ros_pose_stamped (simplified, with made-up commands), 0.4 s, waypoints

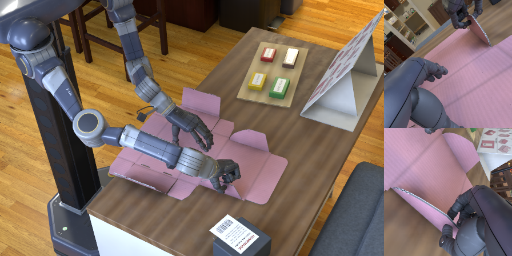R 697 -163 38, 34 1 -94, -3 100 1, 0, tips 18 38 106, 19 52 108, 7 44 69, -10 40 61, -21 39 55. L 508 -45 31, 28 -3 -96, -96 0 -28, 96, tips 19 13 122, 21 -105 124, 4 -106 125, -13 -107 122, -28 -103 103. Base. Camera 1186 -1169 1320, -38 63 -68, 88 48 -4
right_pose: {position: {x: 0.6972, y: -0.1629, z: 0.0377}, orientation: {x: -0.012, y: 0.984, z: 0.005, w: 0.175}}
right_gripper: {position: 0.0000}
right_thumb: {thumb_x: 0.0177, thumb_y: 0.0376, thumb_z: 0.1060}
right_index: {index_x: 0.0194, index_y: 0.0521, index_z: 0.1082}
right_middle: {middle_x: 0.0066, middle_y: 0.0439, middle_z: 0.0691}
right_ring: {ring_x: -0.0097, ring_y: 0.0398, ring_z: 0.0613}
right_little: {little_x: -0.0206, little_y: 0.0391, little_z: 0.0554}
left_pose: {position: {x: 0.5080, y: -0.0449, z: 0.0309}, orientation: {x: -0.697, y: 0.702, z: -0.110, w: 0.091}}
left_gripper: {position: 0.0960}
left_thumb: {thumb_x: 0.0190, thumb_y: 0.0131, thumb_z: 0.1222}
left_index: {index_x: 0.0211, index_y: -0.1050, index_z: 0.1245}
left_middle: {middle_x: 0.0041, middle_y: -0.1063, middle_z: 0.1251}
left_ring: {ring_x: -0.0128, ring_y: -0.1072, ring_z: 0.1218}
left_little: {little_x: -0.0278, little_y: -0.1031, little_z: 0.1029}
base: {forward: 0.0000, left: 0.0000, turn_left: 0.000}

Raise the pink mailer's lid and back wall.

right_pose: {position: {x: 0.6957, y: -0.1622, z: 0.0438}, orientation: {x: -0.014, y: 0.983, z: 0.000, w: 0.181}}
right_gripper: {position: 0.0002}
right_thumb: {thumb_x: 0.0194, thumb_y: 0.0511, thumb_z: 0.0974}
right_index: {index_x: 0.0221, index_y: 0.0377, index_z: 0.0980}
right_middle: {middle_x: 0.0066, middle_y: 0.0439, middle_z: 0.0648}
right_ring: {ring_x: -0.0096, ring_y: 0.0407, ring_z: 0.0571}
right_little: {little_x: -0.0206, little_y: 0.0392, little_z: 0.0525}
left_pose: {position: {x: 0.5103, y: -0.0385, z: 0.0181}, orientation: {x: -0.693, y: 0.704, z: -0.112, w: 0.108}}
left_gripper: {position: 0.0894}
left_thumb: {thumb_x: 0.0080, thumb_y: 0.0067, thumb_z: 0.1226}
left_index: {index_x: 0.0214, index_y: -0.1060, index_z: 0.1240}
left_middle: {middle_x: 0.0041, middle_y: -0.1061, middle_z: 0.1259}
left_ring: {ring_x: -0.0130, ring_y: -0.1069, ring_z: 0.1217}
left_little: {little_x: -0.0283, little_y: -0.1041, little_z: 0.1026}
base: {forward: 0.0000, left: -0.0001, turn_left: 0.000}
